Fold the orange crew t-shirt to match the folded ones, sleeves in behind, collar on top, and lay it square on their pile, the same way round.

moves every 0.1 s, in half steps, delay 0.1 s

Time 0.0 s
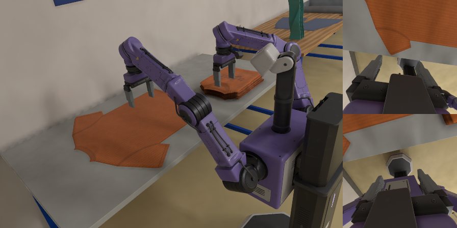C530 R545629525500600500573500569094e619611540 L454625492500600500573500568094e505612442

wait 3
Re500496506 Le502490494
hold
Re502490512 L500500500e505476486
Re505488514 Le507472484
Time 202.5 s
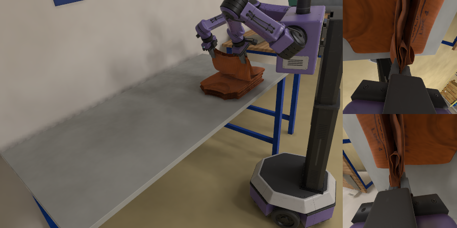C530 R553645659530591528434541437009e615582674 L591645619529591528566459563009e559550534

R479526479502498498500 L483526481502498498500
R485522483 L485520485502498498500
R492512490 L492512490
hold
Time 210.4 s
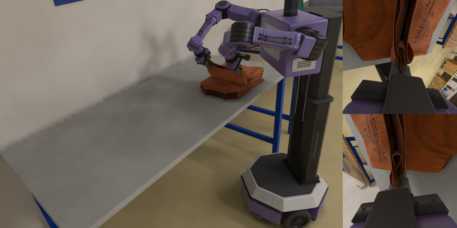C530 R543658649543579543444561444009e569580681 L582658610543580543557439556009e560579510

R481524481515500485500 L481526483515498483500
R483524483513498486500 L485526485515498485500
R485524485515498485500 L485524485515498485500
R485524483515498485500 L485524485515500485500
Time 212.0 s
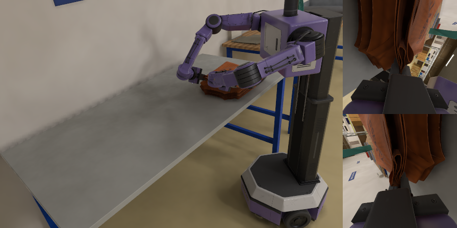C530 R534671640560550562465587464009e553591648 L574671602560550562535414536009e562610494

hold
R500498502500500498519 L502498500502502500519
L502498502
R502500504 L504498504
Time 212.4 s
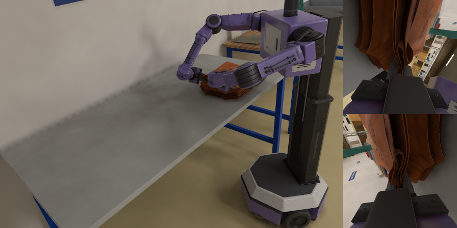C530 R534671640561550562465587464028e553591648 L574671602561550562535413535028e562610494

R502500504
hold
R500500500 L500500498
R496498494 L496500496
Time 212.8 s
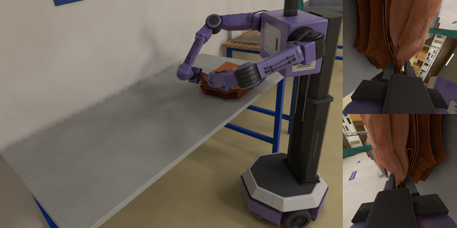C530 R535671641561550562465587464028e553591648 L574671602561550562535413535028e562611494

R492498490 L492498490e504506492
R485496485498500500500 L485496485498500500500
R481496481498500502500e497510486 L481496479498500502500
R477494475 L475496475
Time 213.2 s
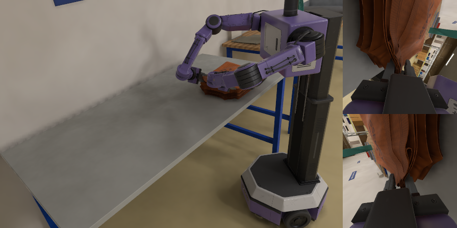C530 R533670639561550562465587464028e552592646 L572670600561550561536414536028e563611492

R475494473498500502500 L473494473498500502503
R473494473496500502500 L473492473496500502500
R473494473496500504503 L473492473496500504500
R475492475496500504500 L475492475496500504500
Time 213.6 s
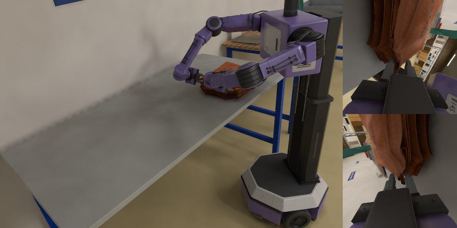C530 R528669634560552561464585463031e552594641 L568669595560552561537415537031e563609490

R475490475496500506500 L475490475496500504500
R475488475494500506500 L475488475494500506500
R475488473492500506500 L473488473492500506500
R475486473492500508500 L475488473492500508500
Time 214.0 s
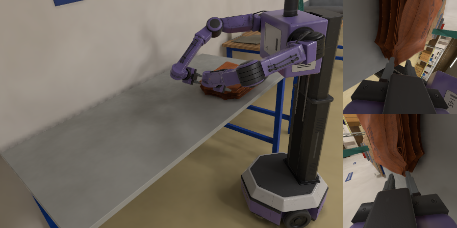C530 R524667630558556559461583460031e552594637 L563667591558556559539417539031e563605488

R477488475492500508503 L475488475492500508503
R479488479492500506500 L479488479492500506500
R483490483494500504500 L483490485494500504500
L490494490
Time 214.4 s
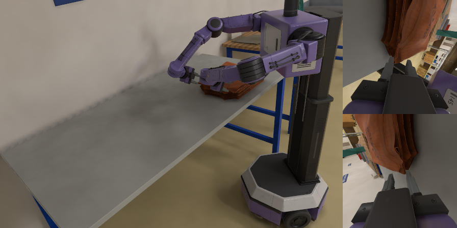C530 R520665626556560557458580457034e552593635 L560665587556560557543420543034e563601486

R496498494498500502500
R498500498
hold
hold
hold
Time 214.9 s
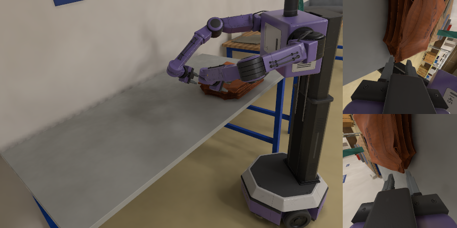C530 R519665625556561556457579456034e552593635 L559665587556561557543421543034e563601486

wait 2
R500486500498500502507 L500488500496500504507
R500472500494500506514 L500474500494500506514
R500456500490500510500 L500458498490500510500
R500448500488500512506 L502448498488500510506e502452496
R500440498488500512500 L500438498486500512500
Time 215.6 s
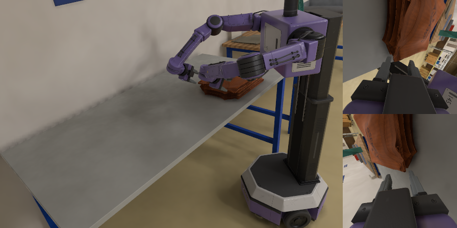C530 R519662625554564554455577454048e552589638 L559662587554564555545423546048e563597486

R498436496487500514506 L500434498485500515506
R498434496487500514500 L498434498485500515500
R498434498485500515504 L500436498485500515505
R502436502485500515500 L502438500485500515500
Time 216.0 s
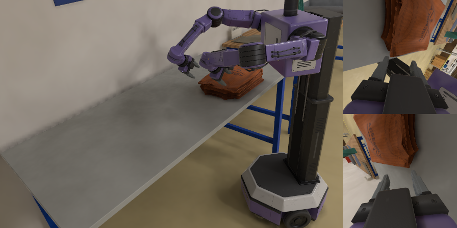C530 R519651625548573549449569448060e554579645 L559651586548573549551431552060e564586486

R504438504485500515505 L504438504485500517504e511436516
R508438508485500517500 L508438508483500517500e513436520
R512438512483500517504 L512436514483502517504
R517436515481500517500 L517436515481502517500
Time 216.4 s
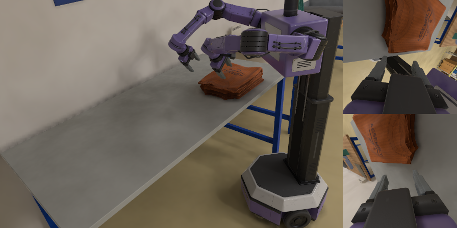C530 R520640625540582542443558442073e560569656 L559640587540582541558443559073e566572489

R521436517481500517504e543468573 L519436519483500517504
R521440519483500515500e543476569 L521442519483500517500
R519446517485500515503 L519446517485500517503
R515456515488500512500 L516456513486500512500
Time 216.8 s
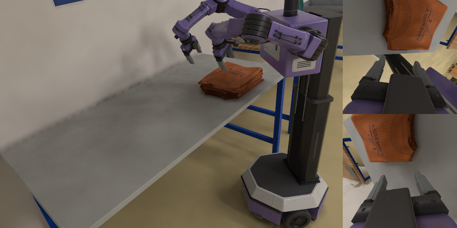C530 R523629628531589532438545436080e567565668 L562629590531589532563455564080e570560495

R512464510490500510500 L512464512490500510500
R508478506 L508478508494500506500
hold
hold
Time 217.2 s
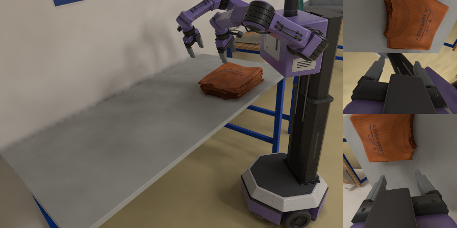C530 R525624630526593527435538434080e571563673 L564624592526593527565463566080e572555498

hold
hold
hold
hold
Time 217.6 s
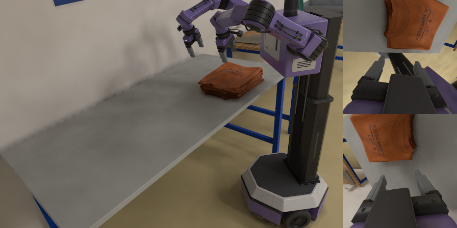C530 R525623630526593527435538434080e571563673 L564624592526593527565463566080e572555498

hold
hold
hold
hold
